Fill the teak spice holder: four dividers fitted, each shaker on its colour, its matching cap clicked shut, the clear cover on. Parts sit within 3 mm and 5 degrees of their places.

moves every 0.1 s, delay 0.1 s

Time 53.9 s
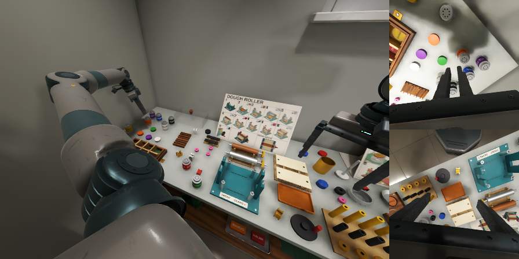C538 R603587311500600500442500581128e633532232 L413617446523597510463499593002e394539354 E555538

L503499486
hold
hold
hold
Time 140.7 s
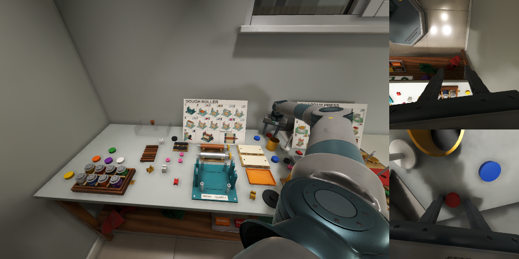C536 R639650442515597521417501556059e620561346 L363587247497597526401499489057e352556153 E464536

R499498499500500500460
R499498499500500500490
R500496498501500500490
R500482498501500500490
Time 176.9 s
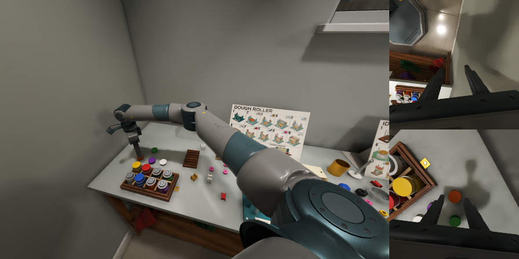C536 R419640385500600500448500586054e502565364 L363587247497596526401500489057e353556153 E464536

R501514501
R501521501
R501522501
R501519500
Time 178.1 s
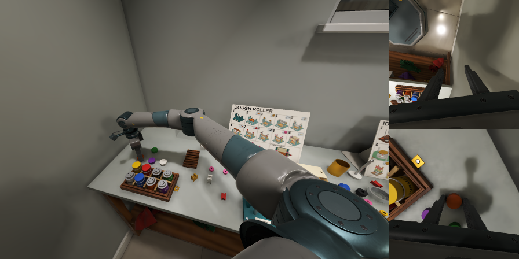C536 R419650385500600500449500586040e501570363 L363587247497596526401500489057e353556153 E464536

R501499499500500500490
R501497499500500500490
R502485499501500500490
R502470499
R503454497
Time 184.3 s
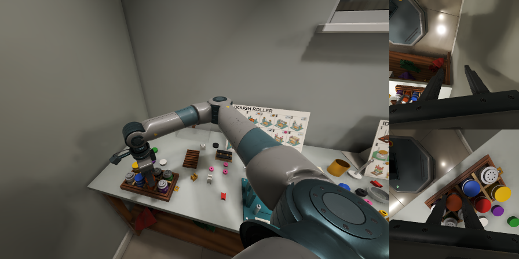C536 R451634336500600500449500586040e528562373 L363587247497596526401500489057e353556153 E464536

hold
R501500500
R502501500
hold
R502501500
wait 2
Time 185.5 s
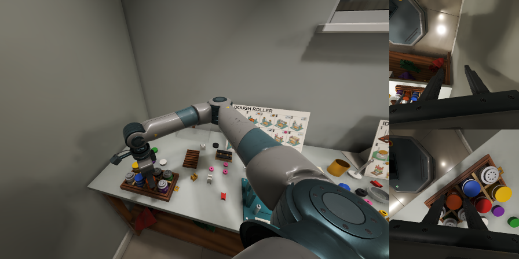C536 R451635336500600500449500586050e528563373 L363587247497596526401500489057e353556153 E464536

hold
R501496499
R501494499
R501494499
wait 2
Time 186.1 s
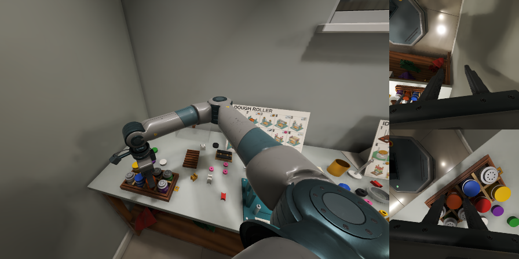C536 R451634336500600500449500586050e528562373 L363587247497596526401500489057e353556153 E464536

hold
R501499500500500500460
R501499500500500500460
R501499500500500500460
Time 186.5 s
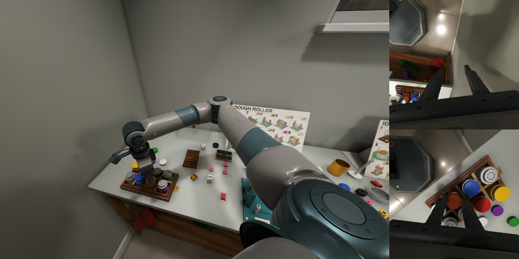C536 R451633336500600500449500586040e528562373 L363587247497596526401500489057e353556153 E464536

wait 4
R502501500
R502503499
R502506499
R502509499
R502510500
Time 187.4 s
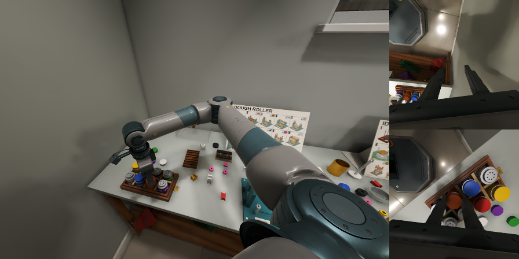C536 R451633336499600500449499586040e528562373 L363587247497596526401500489057e353556153 E464536

R502511500
hold
R502509500
R502505500
R502501500
hold
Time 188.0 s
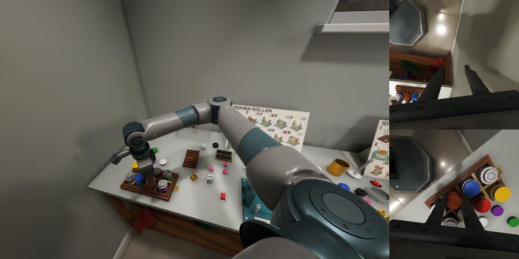C536 R451634337499600500449500586040e527563374 L363587247497596526401500489057e353556154 E464536

hold
hold
R501499500
hold
hold
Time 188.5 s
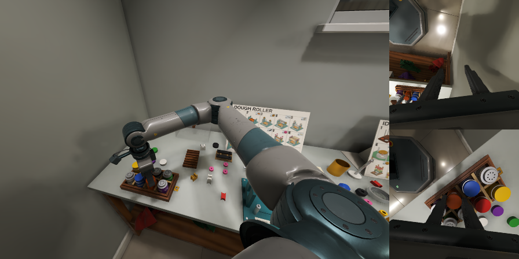C536 R451634336499600500449500586040e528562373 L363587247497596526401500489057e353556153 E464536

hold
R502499499500500500514
hold
hold
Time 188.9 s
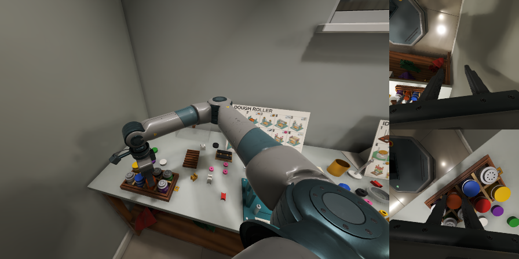C536 R451634336500600500449500586045e528562373 L363587247497596526401500489057e353556153 E464536

R501499500
hold
R501490501
R501478502
R497473516
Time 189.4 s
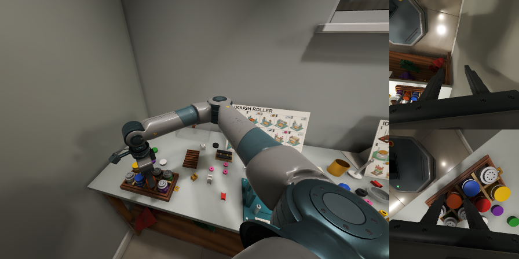C536 R451632336500600500449500586054e528562373 L363587247497596526401500489057e353556153 E464536

R491477532
R486486548
R483494558
R482500563
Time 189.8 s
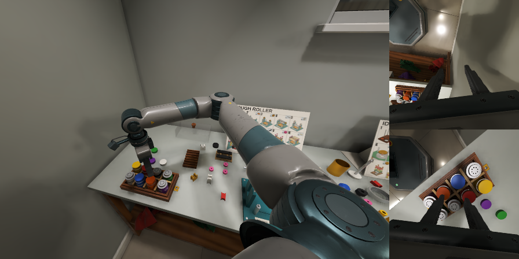C536 R447626347500600499449501586054e528558374 L363587247497596526401500489057e353556153 E464536

R482504565
R482509563
R483514560502499501500
R487523548
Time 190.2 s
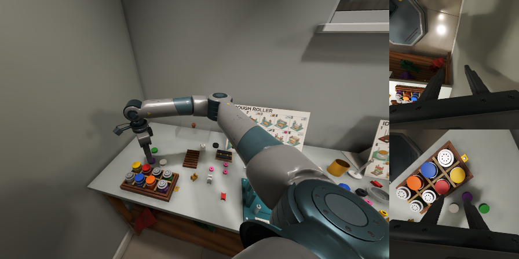C536 R441627368500600499449501586054e527558373 L363587247497596526401500489057e353556153 E464536

R492530533
R496533518
R499530508
R500520502
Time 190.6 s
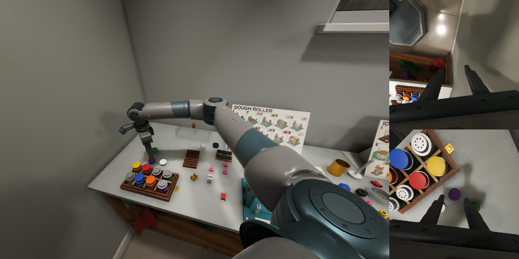C536 R438637378500600500448500586054e523563372 L363587247497596526401500489057e353556153 E464536

R501511500
hold
hold
hold
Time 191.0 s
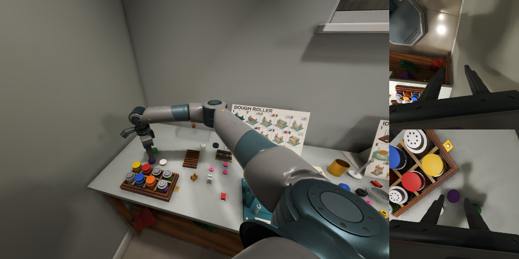C536 R438641379500600500448499585054e523566372 L363587247497596526401500489057e353556153 E464536

R502507499499501500500
R502514499
R502520499
R501522499
R501520499
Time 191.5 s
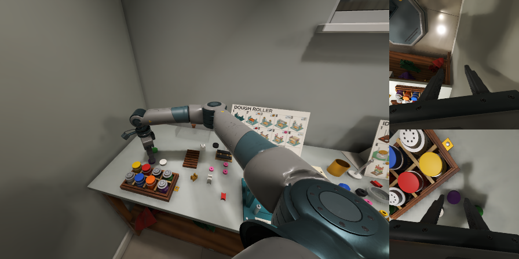C536 R438644379500600500449500586054e523568371 L363587247497596526401500489057e353556153 E464536

R501515499
R502509500
hold
hold
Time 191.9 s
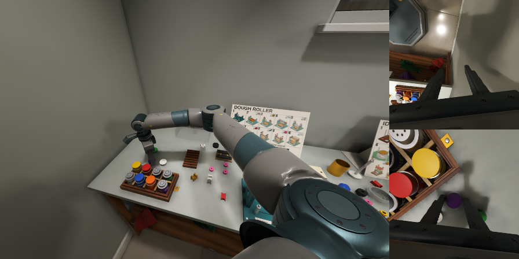C536 R438650378500600500449500586054e522571371 L363587247497596526401500489057e353556153 E464536

R501500500
hold
hold
R501499499500500500460
R501499499500500500460
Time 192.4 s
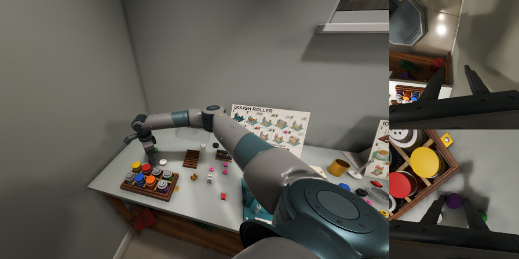C536 R438651378500600500449500586054e523571371 L363587247497596526401500489057e353556153 E464536

R501499499500500500460
R501499500500500500490
R502492500500500500490
R502479500500500500490e499485502
R502464499e501478503
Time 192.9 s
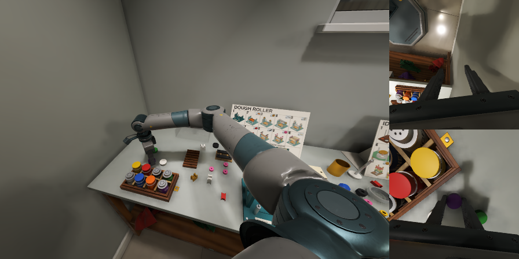C536 R438650378500600500449500586040e522571371 L363587247497596526401500489057e353556153 E464536

R502452497
R507448488
R515451475
R524462461
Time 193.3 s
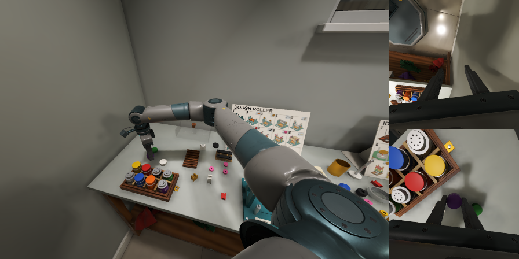C536 R439637377500600500449500586040e524563372 L363586247497596526401500489057e353556153 E464536

R531476451
R535488445
R536495442
R536498441
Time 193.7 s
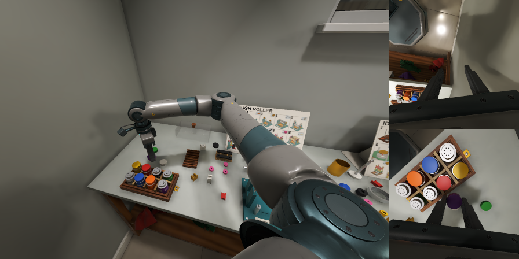C536 R447627363499600501449499586040e532558374 L363586247497596526401500489057e353556153 E464536

R535500442
R533500446e511501501
R530501452e506500500
R525502460
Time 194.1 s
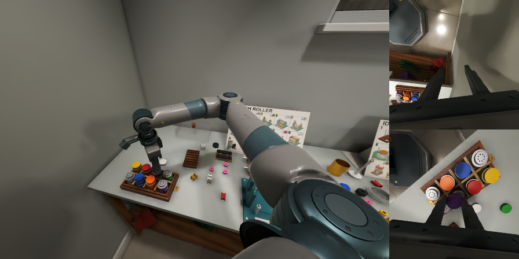C536 R458627345500600500449499586040e538559375 L363586247497596526401500489057e353556153 E464536

R519505470
R512506480
hold
R504502495
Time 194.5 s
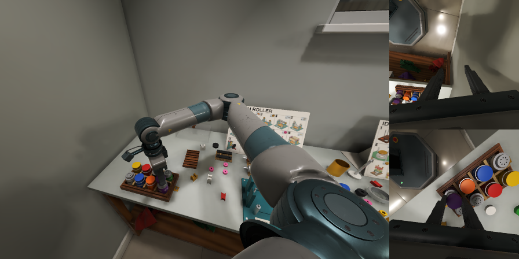C536 R464628334500600500449500586040e539560375 L363587247497596526401500489057e353556153 E464536

hold
R502500499
hold
R501500500
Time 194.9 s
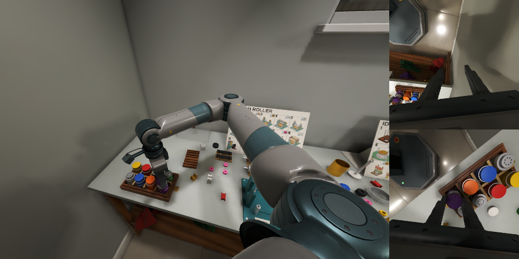C536 R465629333500600500449500586040e539560375 L363587247497596526401500489057e353556153 E464536

R501505500
R501510499501499501500
R501513499
R501513499
R501512500
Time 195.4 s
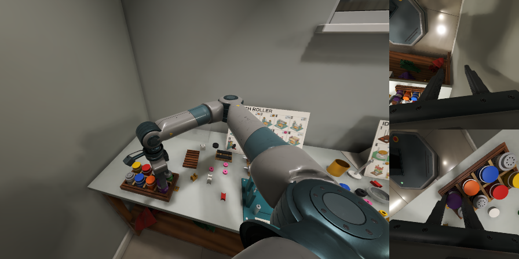C536 R465632333500600500448500586040e539562375 L363587247497596526401500489057e353556153 E464536

R501512500
R501509500
R501509500
hold
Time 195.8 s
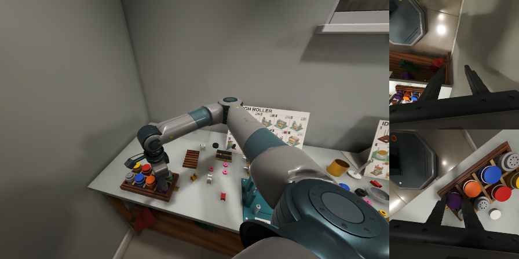C536 R464634333499600501448499585040e539564375 L363587247497596526401500489057e353556153 E464536

hold
R501504500
R501500500
R501499500
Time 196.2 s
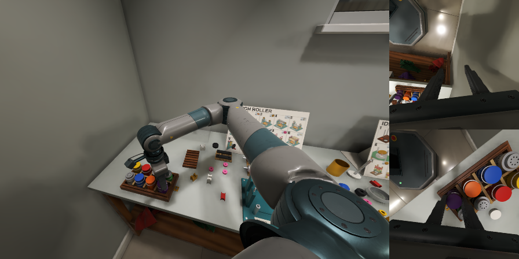C536 R464635333500600500448499585040e538564375 L363587247497596526401500489057e353556153 E464536

hold
hold
hold
R502499499500500500514
hold
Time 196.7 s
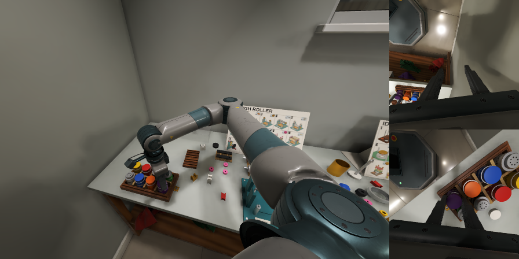C536 R465634333499600500448499585040e539564375 L363587247497596526401500489057e353556153 E464536

hold
hold
R501492501
R502479502
R510471510500504500500
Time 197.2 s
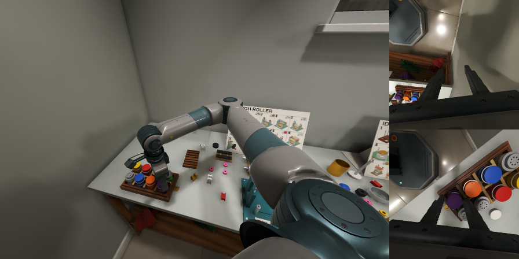C536 R465634333500600500448500585054e539563375 L363587247497596526401500489057e353556153 E464536

R523472522500509498500
R536480536499515497500e543484501
R544490546499520496500
R548496551499523495500
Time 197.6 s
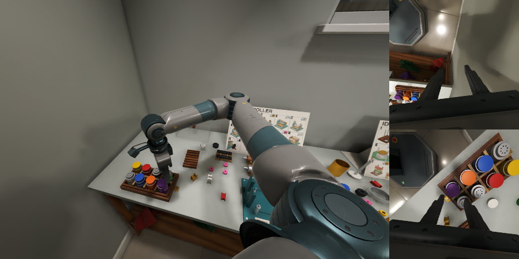C536 R470626339501600500455500589054e547558375 L363587247497596526401500489057e353556153 E464536

R550500552499524495500
R550501552500524494500
R551501552500524494500
R551501552500524494500e542496491
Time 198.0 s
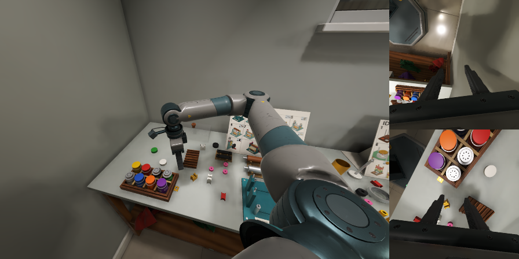C536 R485625356506600498480504598054e565557374 L363586247497596526401500489057e353556153 E464536

R551502552500524494500
R550502552500524495500
R550502552500524495500
R550501552500524495500
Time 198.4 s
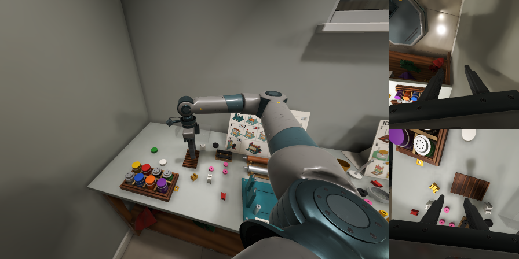C536 R501626373511599494508505600054e579556371 L363586247497596526401500489057e353556153 E464536

R550501552500524494500
R549501552500523494500
R549502552501523494500
R549504551501523494500e508498497
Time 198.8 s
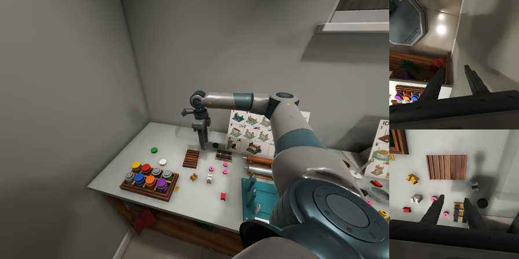C536 R517626390515598489535505594054e587556368 L363586247497596526401500489057e353556153 E464536

R548507549501524494500
R541514542500522495500
R531524532500520495500
R519530520501515496500
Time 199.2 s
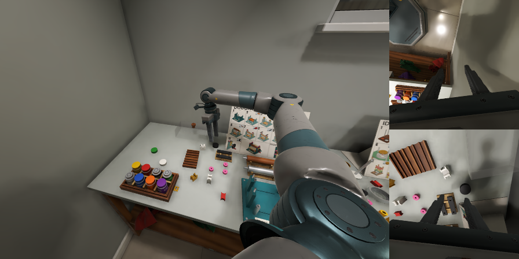C536 R532629407518597484559502581054e589557367 L363586247497596526401500489057e353556153 E464536

R510531510501509497500
R503524503
R501514500
hold
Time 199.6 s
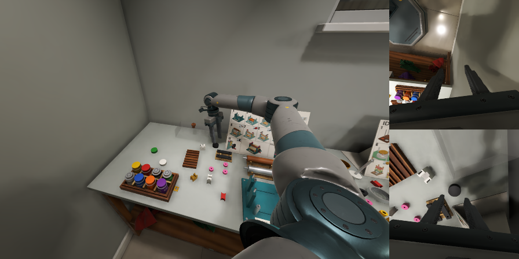C536 R537638412519596482569500572054e587560367 L363586247497597526401500489057e353556153 E464536

hold
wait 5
R500499499
hold
hold
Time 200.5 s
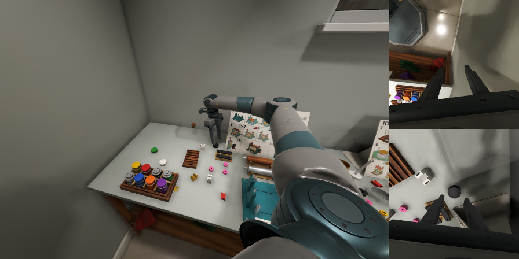C536 R537640412519597482569500572054e587561367 L363586247497596526401500489057e353556153 E464536

R499507499
R499514499500501501500
R499521499
R500522499
R500520499
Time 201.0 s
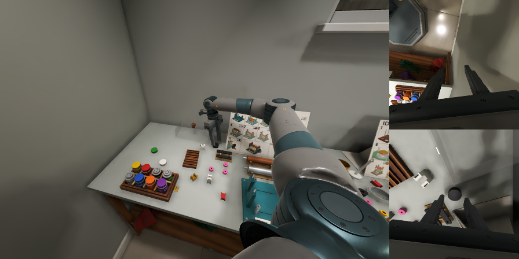C536 R537644412518597482570500572054e586562367 L363586247497596526401500489057e353556153 E464536

R501516499
hold
R500504499
R500501499
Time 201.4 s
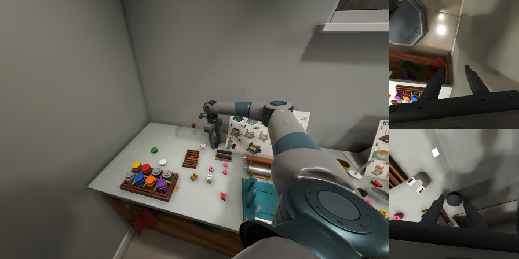C536 R537650412518597482570500572054e586565367 L363586247497597526401500489057e353556153 E464536

hold
hold
hold
R500499499500500500460
R500499499500500500460
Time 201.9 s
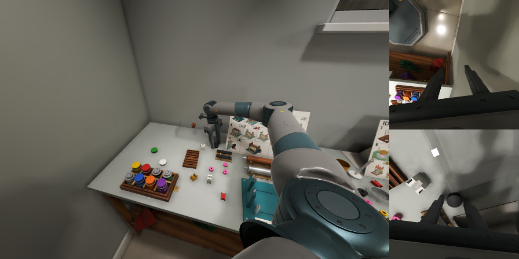C536 R537650412518597482570500572054e586565367 L363586247497597526401500489057e353556153 E464536

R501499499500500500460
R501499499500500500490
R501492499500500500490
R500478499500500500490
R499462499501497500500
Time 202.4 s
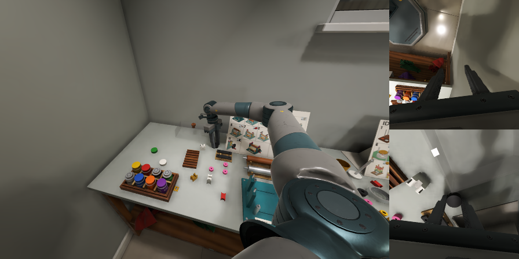C536 R537650412518597482570500572040e586565367 L363586247497597526401500489057e353556153 E464536

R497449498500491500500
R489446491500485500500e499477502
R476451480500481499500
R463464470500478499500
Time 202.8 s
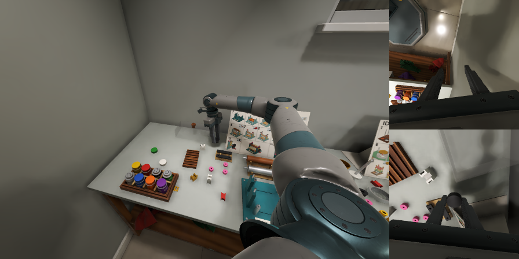C536 R535636411519597484564500577040e587559367 L363586247497597526401500489057e353556153 E464536

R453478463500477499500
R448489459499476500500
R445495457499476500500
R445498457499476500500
